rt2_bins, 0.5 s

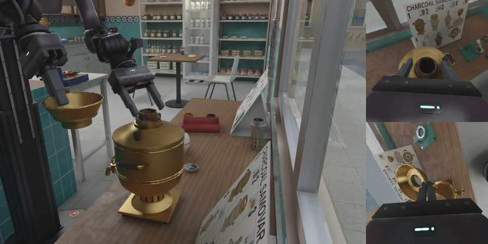R 517 -298 369, 48 -11 -87, -84 20 -50, 3. L 600 -98 307, 67 -26 -70, -37 -93 0, 74. Base. Camera 975 -694 522, -39 85 -34, 91 42 0

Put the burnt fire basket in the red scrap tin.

0 128 128 128 128 128 128 254 127 128 123 128 128 128 176 128 128 128
